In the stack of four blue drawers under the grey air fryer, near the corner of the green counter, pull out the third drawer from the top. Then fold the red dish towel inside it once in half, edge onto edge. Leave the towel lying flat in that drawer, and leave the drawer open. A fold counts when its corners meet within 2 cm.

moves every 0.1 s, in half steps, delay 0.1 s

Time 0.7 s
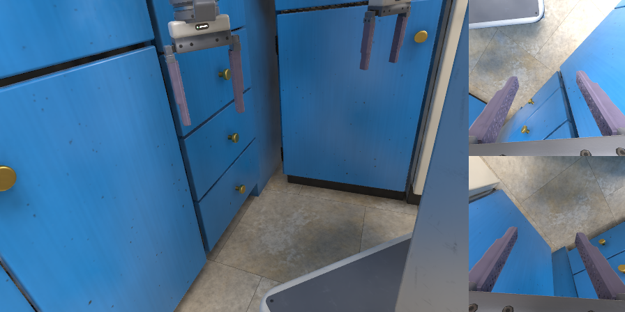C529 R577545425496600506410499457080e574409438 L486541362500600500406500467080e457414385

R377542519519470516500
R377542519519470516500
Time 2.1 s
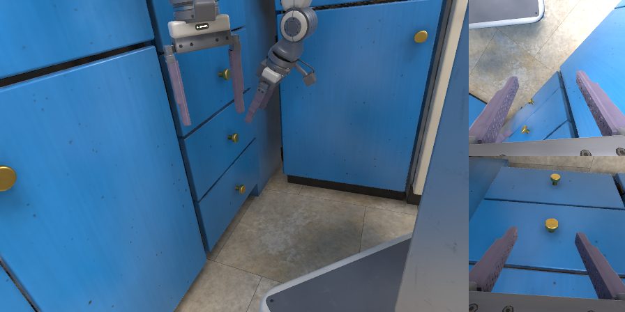C529 R502572438456585528454504412080e541443414 L486541362500600500406500467080e457414385

R448558521
R468546517
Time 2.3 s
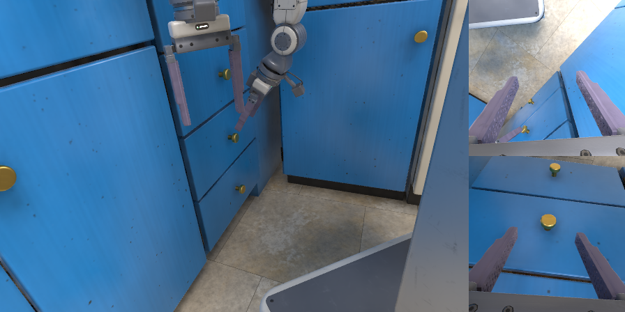C529 R496577440453584528456505410080e541451412 L486541362500600500406500467080e457414385

R483530510
hold
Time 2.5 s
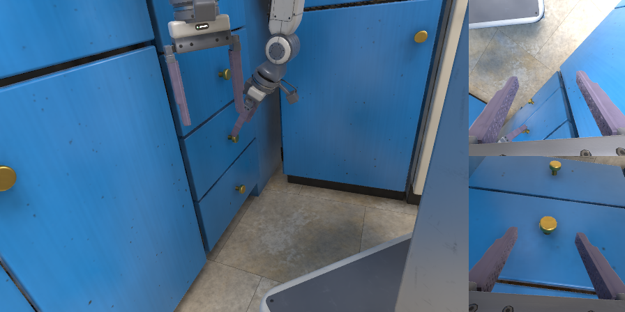C529 R493582441453584528456505410080e542459410 L486541362500600500406500467080e457414385

hold
R498500501
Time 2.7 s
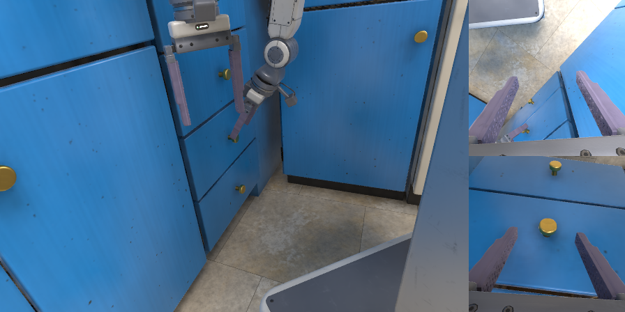C529 R493582441453584528456505410080e543460410 L486541362500600500406500467080e457414385

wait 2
R498502501500500500487
R492512503498500501500
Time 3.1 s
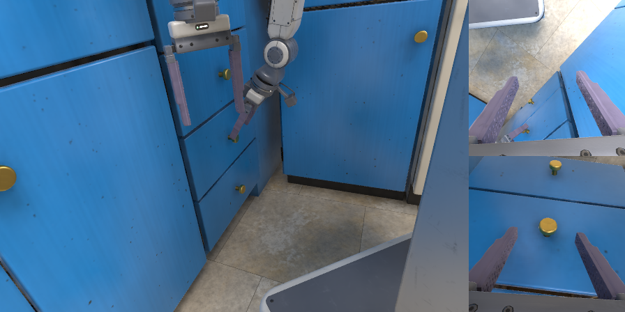C529 R493583441453584528456505410080e543460410 L486541362500600500406500467080e457414385

R485526506497500500470
R477538510496500501500
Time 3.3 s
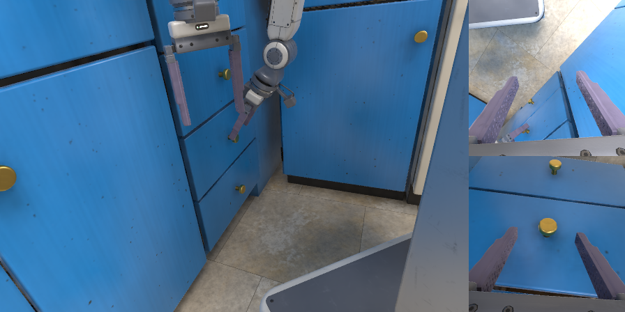C529 R491585442453584527456504410080e544463410 L486541362500600500406500467080e457414385

R476542511496500501462
R480536510496500501500
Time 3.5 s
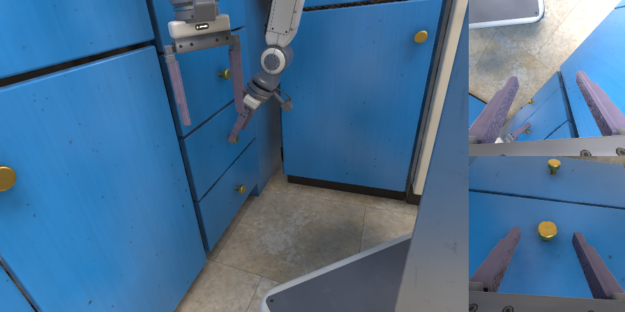C529 R489588443453584526456503410043e546469408 L486541362500600500406500467080e457414385

R486526508
R492514506
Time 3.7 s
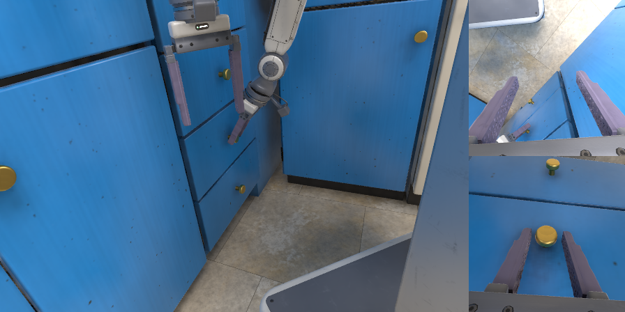C529 R488591444453584525456502410042e548473407 L486541362500600500406500467080e457414385

hold
R498502501
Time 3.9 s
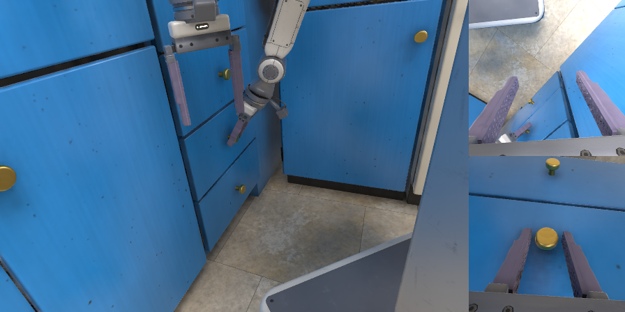C529 R487592444453584525456502410042e549475406 L486541362500600500406500467080e457414385

R500500500500500500460
R500500500500500500460
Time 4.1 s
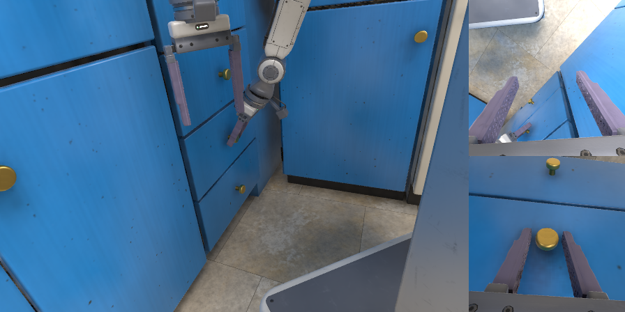C529 R487592444453585525456502410029e549475406 L486541362500600500406500467080e457414385

R500500500500500500471
hold
R502500499
R512500493499500498500
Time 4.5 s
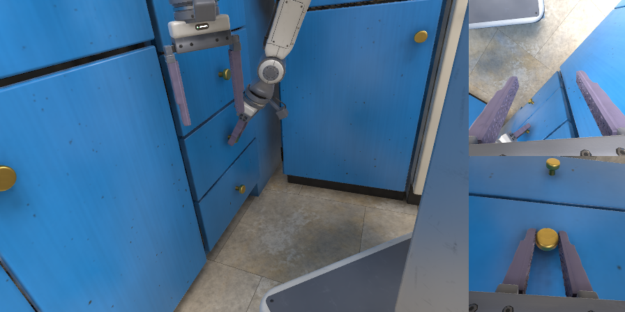C529 R487592444453585525456502410030e549475406 L486541362500600500406500467080e457414385

R529500486498500497500
R546500478496500495500
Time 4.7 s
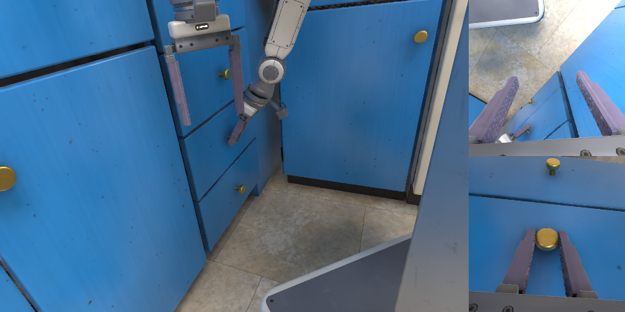C529 R487592444453584525456502410030e549475407 L486541362500600500406500467080e457414385

R560500470497500492500
R578500461496500491500
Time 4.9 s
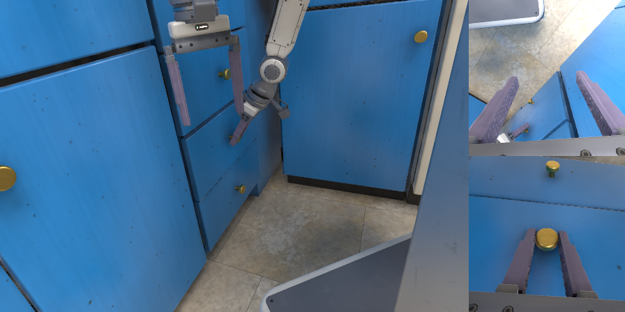C529 R489592443453585525456502410030e548473407 L486541362500600500406500467080e457414385

R586500458494500489500
R597502453494500489500
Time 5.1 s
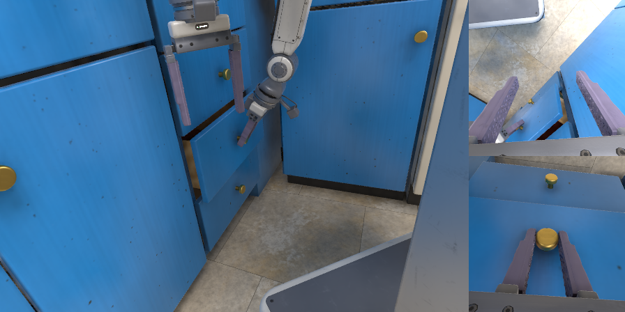C529 R498592439455586524456502410030e546467410 L486541362500600500406500467080e457414385

R606502448494500489500
R614502445493500488500
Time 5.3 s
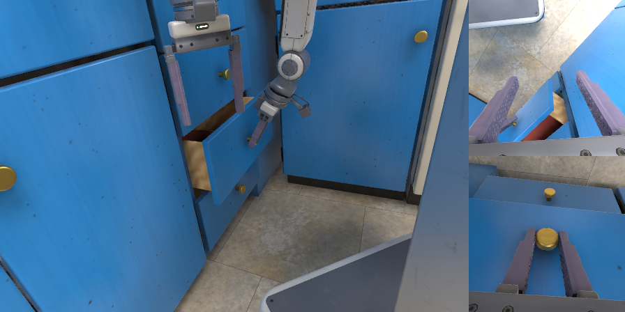C529 R506592435458588523456502410030e546463412 L486541362500600500406500467080e457414385

R615502444493500488500
R615502444493500488500
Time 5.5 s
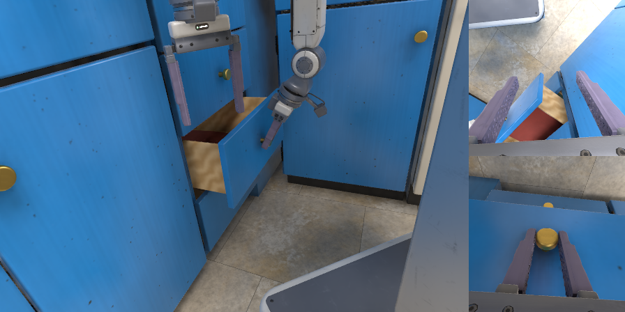C529 R516592430460589521456502410030e546461413 L486541362500600500406500467080e457414385

R615502444493500488500
R615502444493500488500
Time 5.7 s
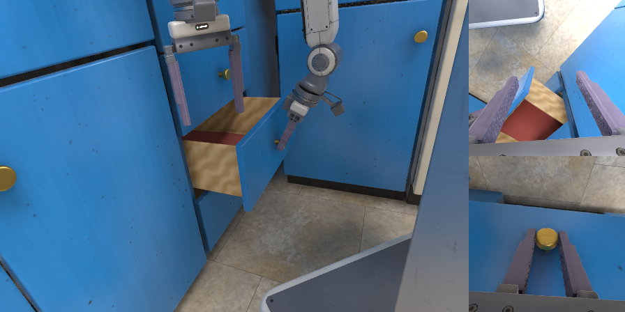C529 R526592425463591520457502410030e547460415 L486541362500600500406500467080e457414385

R615502444492500486500
R617504443493500488500
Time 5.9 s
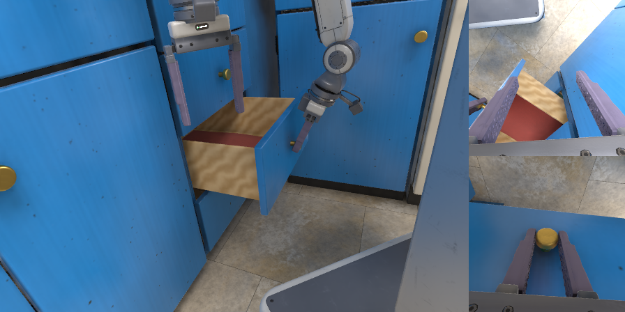C529 R535592421466592519457502410030e548461417 L486541362500600500406500467080e457414385

R617504443493500488500
R617504443493502488500
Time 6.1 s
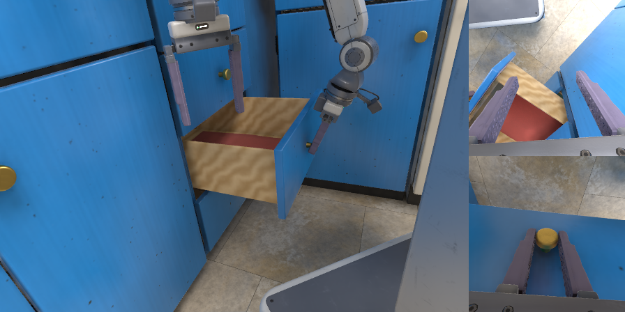C529 R545592416469594517457502410030e551462419 L486541362500600500406500467080e457414385

R614504442492502486500
R606504445493502488500
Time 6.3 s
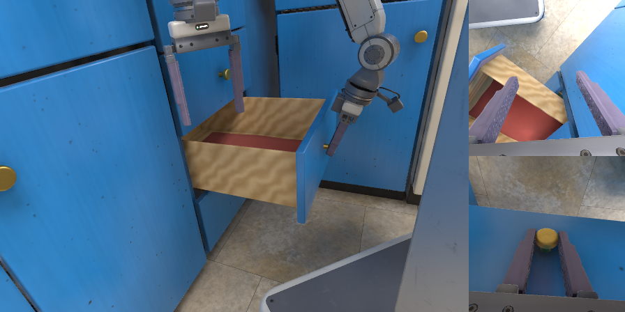C529 R553592412471594516457502410030e553463420 L486541362500600500406500467080e457414385

R597504450494502489500
R582504459496500491500
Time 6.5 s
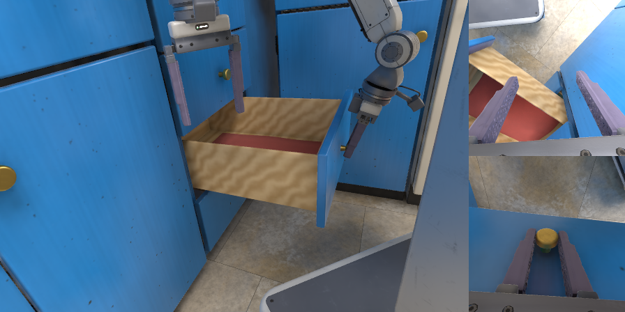C529 R564592407475596514457502410030e558466424 L486541362500600500406500467080e457414385

R568504464494500492500
R551502472495500494500
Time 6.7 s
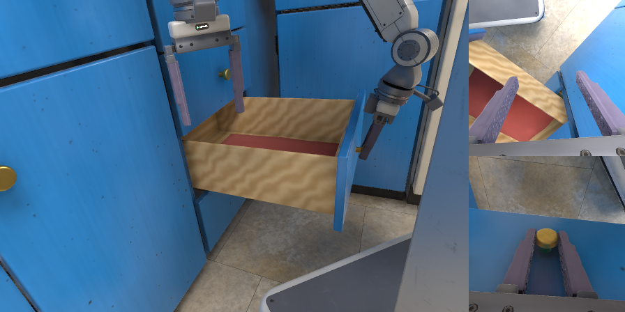C529 R569592404477596514457502410030e561467425 L486541362500600500406500467080e457414385

R539502478
R524502485
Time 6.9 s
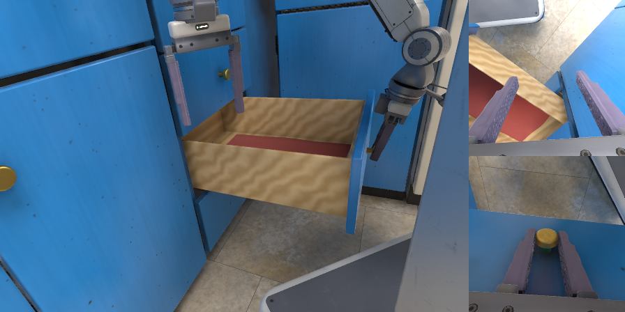C529 R575592402479597513457502410030e565469427 L486541362500600500406500467080e457414385

hold
hold
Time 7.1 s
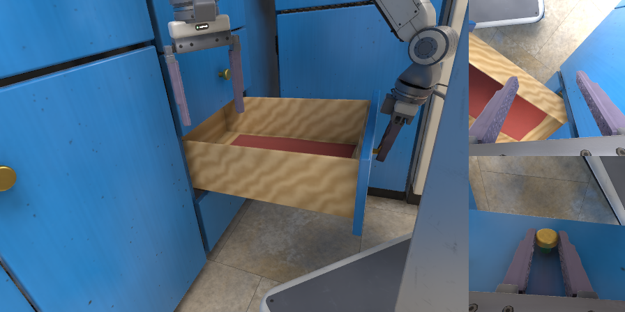C529 R576592401479597513457502410030e567470428 L486541362500600500406500467080e457414385

hold
R511482492494502492521 L510492523500506500500
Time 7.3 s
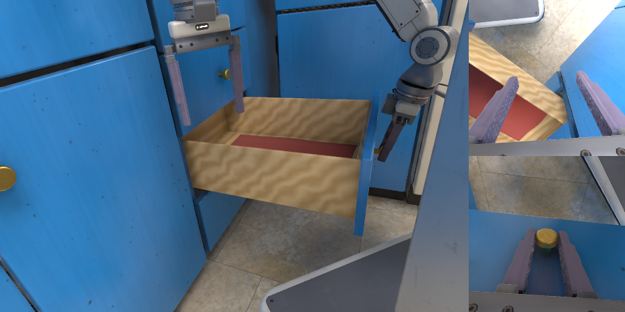C529 R577592401479597513457502410030e567470428 L486541362500600500406500467080e457414385

R519458488490502487528 L522484546500514500495
R524430499492502486500 L538472577500524500500
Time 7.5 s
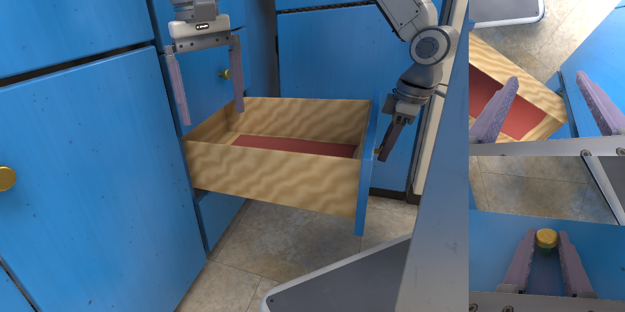C529 R577592401480597512457502410034e566469428 L486541363500600500405500468080e458414386

R525418514494502489507 L551468594500530500495
R525414524496502491500 L561470609500536500500
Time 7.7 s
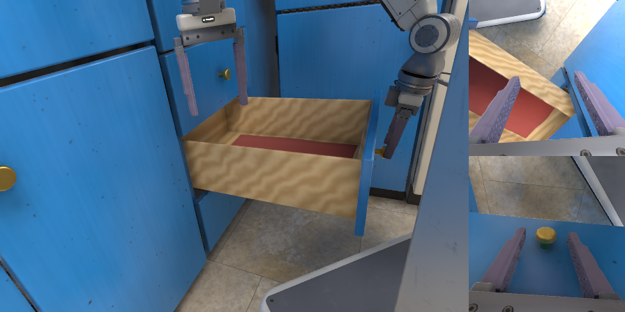C529 R579586400485598509456501410058e565464430 L489539369500600500404500474075e466410394

R526412528495500494507 L570480610500536500496
R526412531495500494500 L576496608502536499500
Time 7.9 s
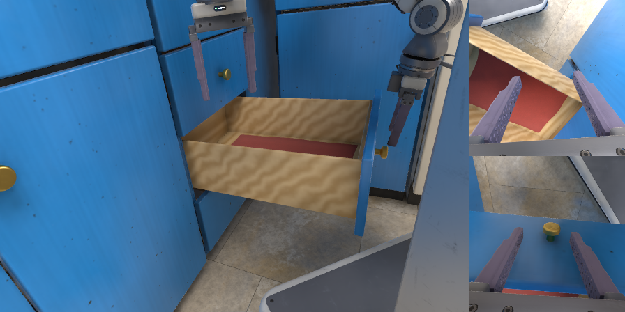C529 R582576402488599507456502410072e569452437 L496536381500600500401500487067e488402405

R527412532497500492506 L584512602502534499496
R525414534 L589526596502534499500
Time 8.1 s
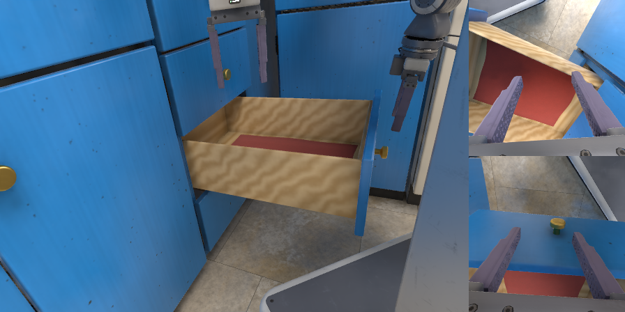C529 R584568405490599506456501410078e573443441 L503536390500600500400500497063e500401409

R523420530498500494500 L593536591500532500495
R520434523 L593546585500532500500
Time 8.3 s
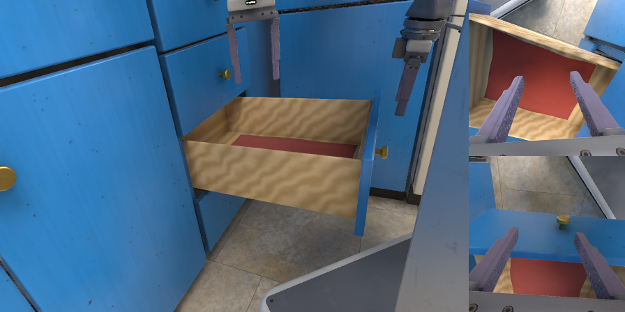C529 R586563407492599506456501410078e575439442 L509537397500600500400500505063e506402411

R513452518498500497500 L594554579500532500497
R508472511 L594564572502530499500
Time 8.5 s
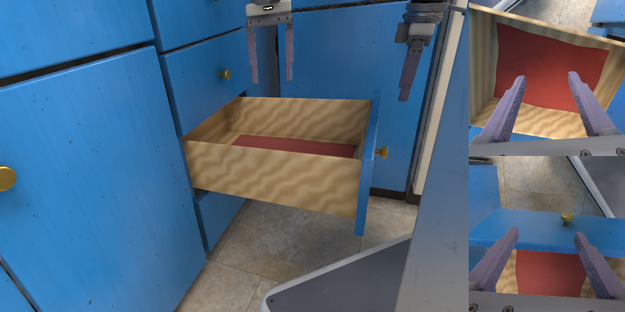C529 R588556410493600505456501410078e578431444 L517541404499600500401499515058e517404413

L591572565502528499500
L588584554502522499500
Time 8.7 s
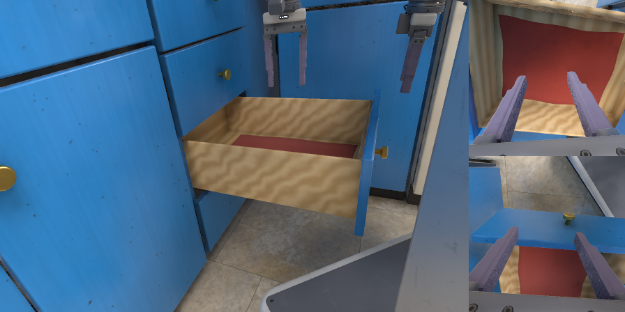C529 R589553411494600504456501410078e581426444 L527548412499600500404499526055e530413415

L584592545502518499496
L579600536500516500500
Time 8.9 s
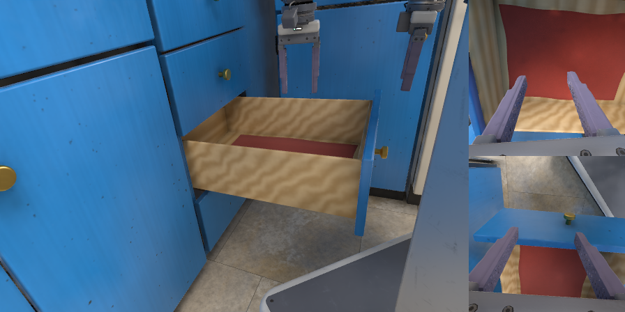C529 R589553411494600504456501410078e581426444 L535556417499600500406500533051e537421416

L574604529500516500500
L568600524502514499500
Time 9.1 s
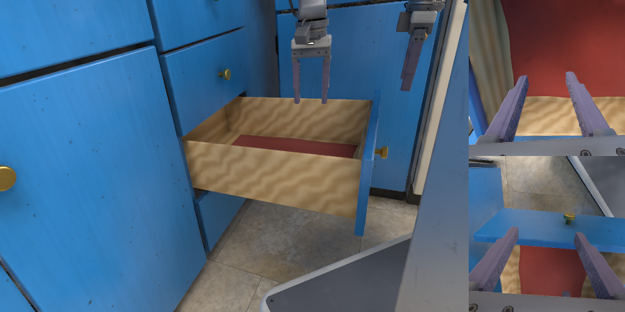C529 R589553411494600504456501410078e581426444 L542565420499600500407500537051e542430415

L559588518502512499500
L546568515502510499500
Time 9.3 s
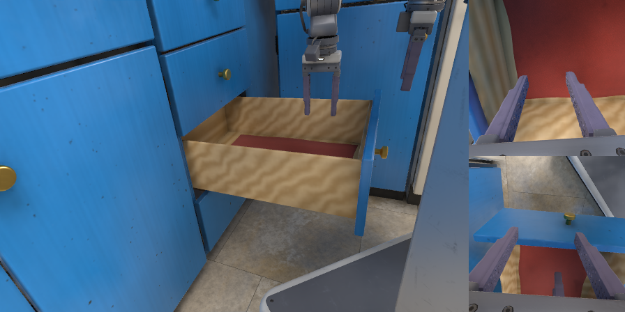C529 R589553411494600504456501410078e581426444 L548573422500600500409500541051e546439414

L534546512
L520526507
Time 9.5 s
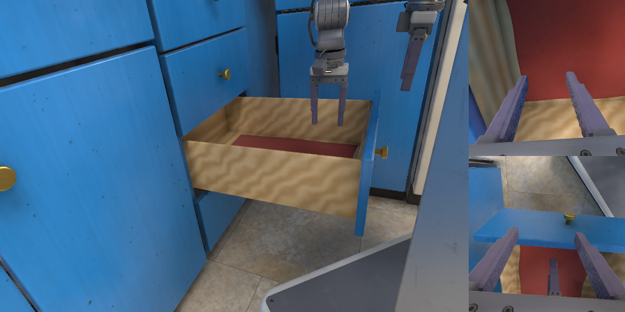C529 R589553411494600504456501410078e581426444 L551578423500600500410500544051e548442413

hold
hold
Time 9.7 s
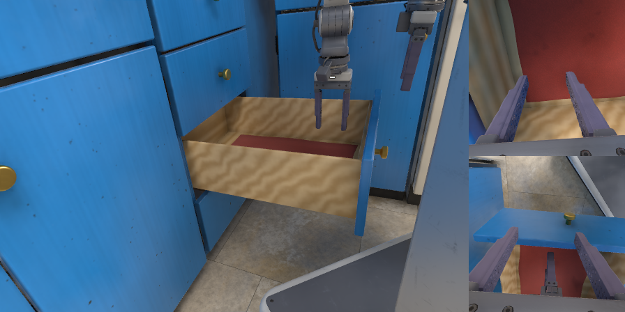C529 R589553411494600504456501410078e581426444 L553581423500600500410500545051e549445412

hold
L497518500
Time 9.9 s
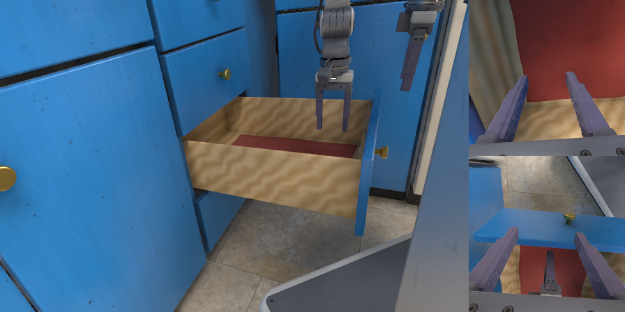C529 R589553411494600504456501410078e581426444 L554582424500600500410500545051e549445412

L496538501
L494564499
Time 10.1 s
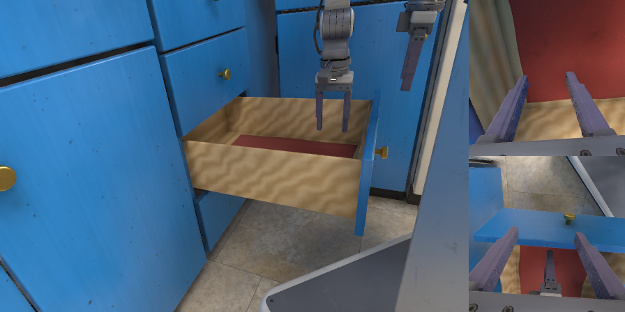C529 R589553411494600504456501410078e581426444 L554583423500600500410500545051e549446412

L496578501
L494582499498500501500
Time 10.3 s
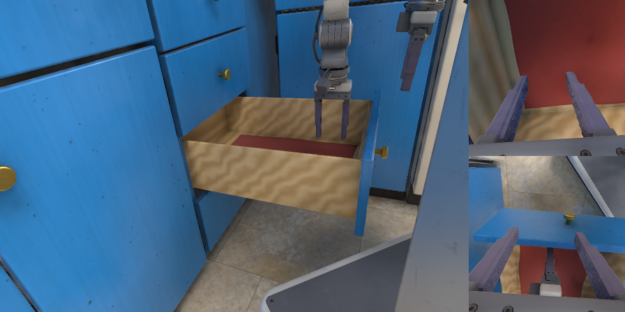C529 R589553411494600504456501410078e581426444 L553591424500600500410500545051e548455410

L494574499
L497558500
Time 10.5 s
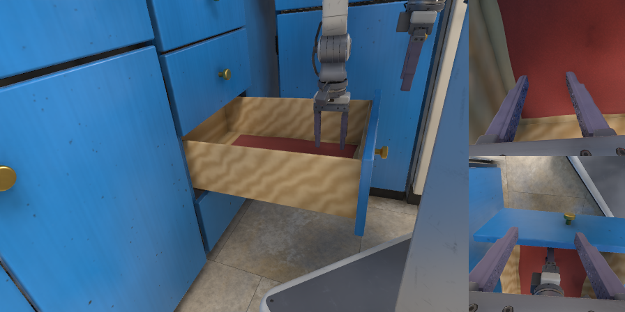C529 R589553411494600504456501410078e581426444 L552598424500600499411500545051e547463408

L499542498
L500528500
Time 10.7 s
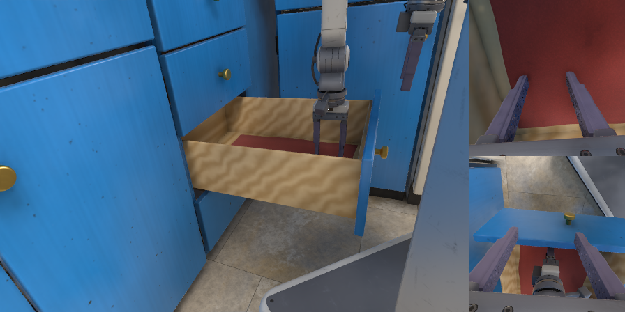C529 R589553411494600504456501410078e581426444 L552602423500600499411500545051e546468406

L500520500
L500512500
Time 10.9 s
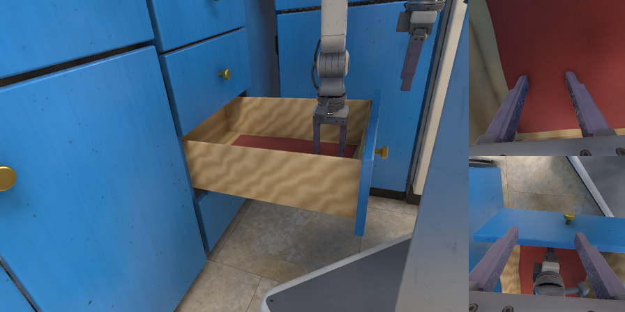C529 R589553411494600504456501410078e581426444 L552604423500600499411500545051e546470405

hold
hold
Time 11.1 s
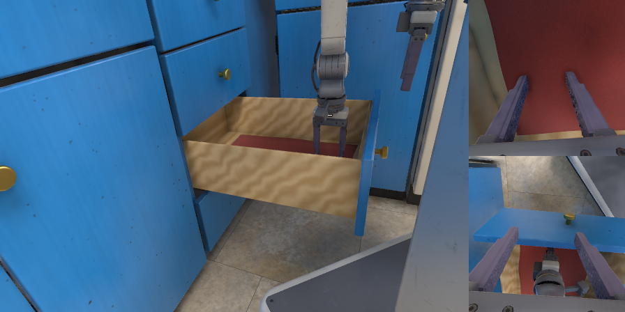C529 R589553411494600504456501410078e581426444 L552604423500600499411500545051e545470405

L500504500501500502497
hold
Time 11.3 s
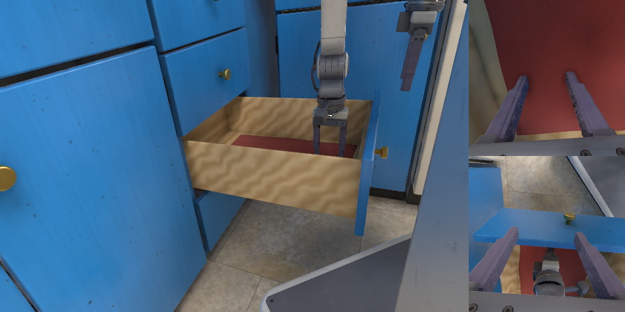C529 R589553411494600504456501410078e581426444 L552604423500600499411500545051e545470405

hold
hold
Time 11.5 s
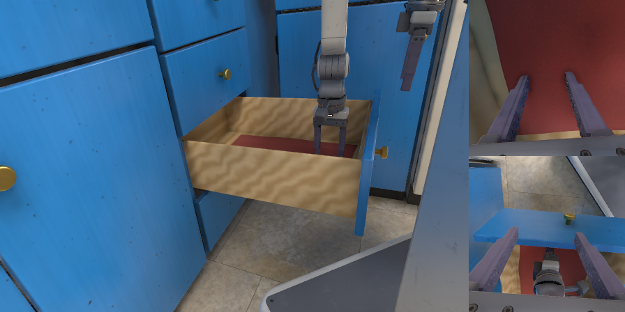C529 R589553411494600504456501410078e581426444 L552604423500600499411500545048e546470405

hold
L494504502
L489504506
L482504509
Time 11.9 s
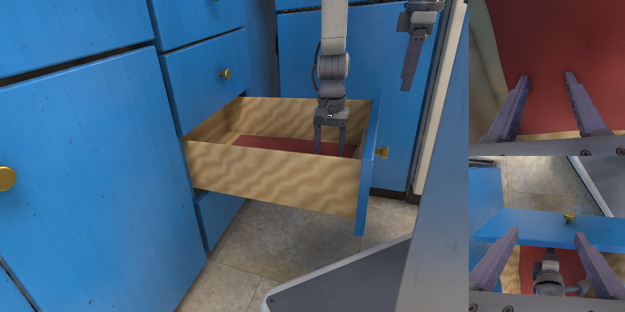C529 R589553411494600504456501410078e581426444 L552604424500600500411500545049e545470405

L473504510500500500500
L467504512
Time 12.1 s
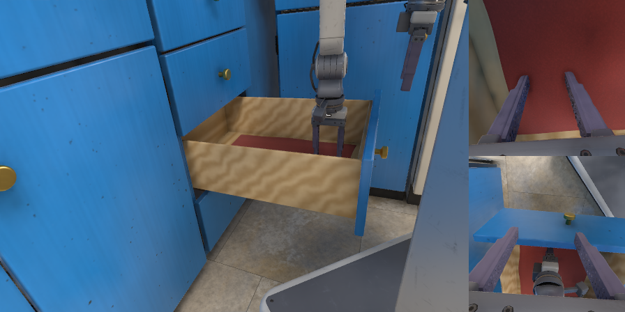C529 R589553411494600504456501410078e581426444 L551604424500600500411500545049e545470405

L465504514
L465504514
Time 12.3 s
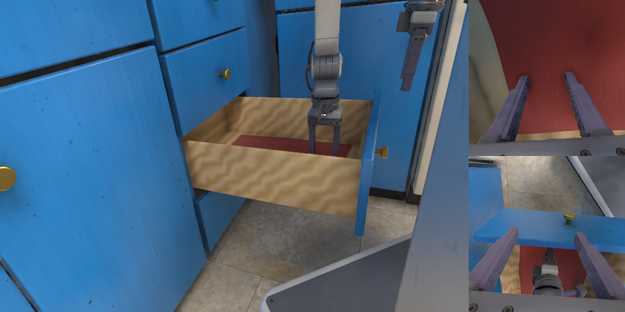C529 R589553411494600504456501410078e581426444 L549604426500600499411500545049e542470406

L465504514
L471504512
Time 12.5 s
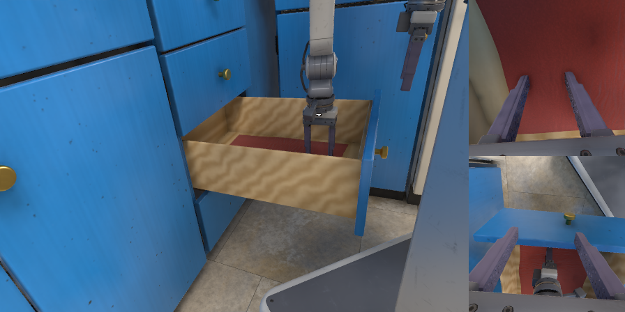C529 R589553411494600504456501410078e581426444 L546604427500600499411500545049e540471407

L477500510
L485490504
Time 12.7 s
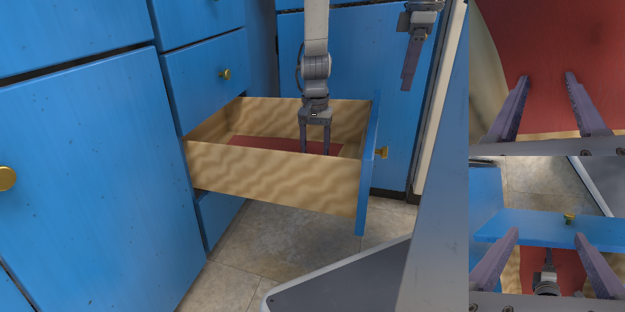C529 R589553411494600504456501410078e581426444 L543604428500600500411500545049e538471407

L493478500
L508470497501500502500
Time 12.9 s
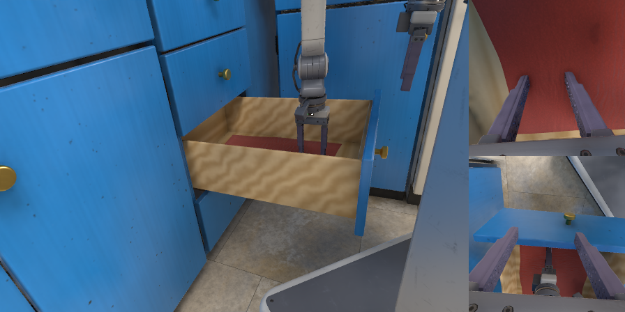C529 R589553411494600504456501410078e581426444 L542604429500600499411500545048e537469408

L521470492502500503500
L538478481504500505500
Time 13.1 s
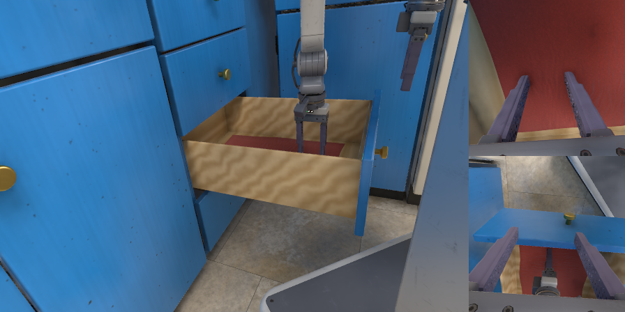C529 R589553411494600504456501410078e581426444 L542602428500600500411500545048e537467409

L551486474504500505500
L552492476
